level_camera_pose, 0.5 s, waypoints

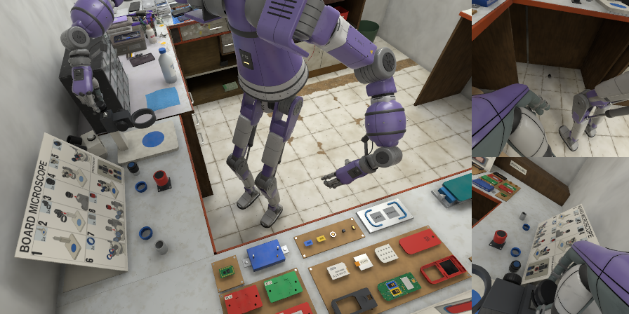R -542 581 761, 0 100 1, 4 1 -100, 22, tips 15 20 124, 16 69 125, 7 45 63, -10 42 56. L 325 883 641, -9 77 63, 81 -32 50, 96, tips 15 12 123, 21 -106 124, 4 -106 125, -13 -107 122. Base. Camera 1584, -6 77 64, 100 8 0
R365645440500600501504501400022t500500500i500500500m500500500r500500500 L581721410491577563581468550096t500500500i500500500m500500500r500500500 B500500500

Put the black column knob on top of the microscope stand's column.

R365649441500600501504501400007t501515497i502485496
